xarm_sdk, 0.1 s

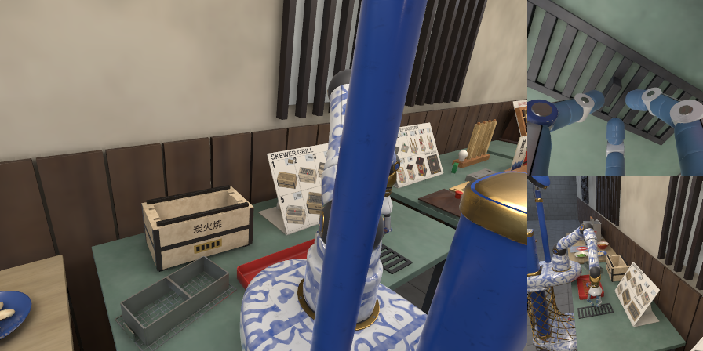R 284 -410 62, 0 0 -100, 100 1 0, 25, tips 0 -20 147, 18 10 146, -17 10 147. Base. Camera -251 401 625, 77 -51 -38, -54 -84 5
arm.set_servo_cartesian([284.1, -409.6, 62.2, -179.9, 0.2, 90.3])
arm.set_gripper_position(147)
arm.move_thumb(0.0, -20.3, 146.6)
arm.move_index(17.7, 10.0, 146.3)
arm.move_middle(-17.2, 10.4, 146.6)
base.move(0.0, 0.0, 0.0)

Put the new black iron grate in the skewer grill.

arm.set_servo_cartesian([287.1, -413.1, 38.0, -180.1, 0.4, 90.3])
arm.set_gripper_position(146)
arm.move_thumb(0.0, -20.3, 145.7)
arm.move_index(17.9, 10.0, 146.3)
arm.move_middle(-17.0, 10.6, 146.6)
base.move(0.2, -0.1, 0.0)
